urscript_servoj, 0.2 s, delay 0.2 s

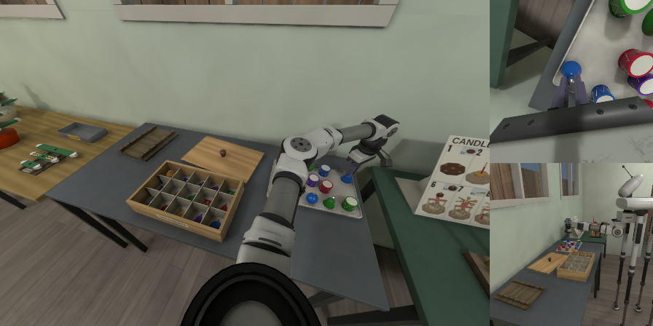R joints 11 94 94 55 85 89 83, 765 -417 63, 0 1 -100, -51 86 1, 11. Torso joints 627. Base. Camera 252 6 582, 71 5 -70, 8 -100 0
servoj([0.1957, 1.6424, 1.6472, 0.9606, 1.4750, 1.5570, 1.4481])
rq_move(228)
set_torso([0.627])
set_base([0.000, 0.000, 0.0000])

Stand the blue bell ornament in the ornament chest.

servoj([0.1442, 1.7405, 1.5933, 1.0095, 1.4215, 1.6487, 1.4439])
rq_move(235)
set_base([0.000, 0.000, 0.0002])
